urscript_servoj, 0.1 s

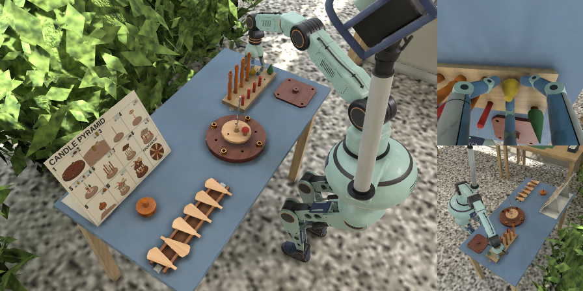R joints 26 58 49 10 72 90, 560 -265 43, -8 14 -99, -51 -86 -8, 41, tips 0 -28 146, 25 15 147, -25 14 146. Torso joints 195. Base. Camera -79 1065 1186, 34 -55 -76, -84 -54 1
servoj([0.4587, 1.0118, 0.8479, 0.1827, 1.2625, 1.5755])
rq_move(181)
set_thumb([0.000, -0.028, 0.146])
set_index([0.025, 0.015, 0.147])
set_middle([-0.025, 0.014, 0.146])
set_torso([0.195])
set_base([0.000, 0.000, 0.0000])

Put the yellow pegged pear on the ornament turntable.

rq_move(198)
set_thumb([0.000, -0.024, 0.146])
set_index([0.021, 0.012, 0.147])
set_middle([-0.021, 0.012, 0.146])
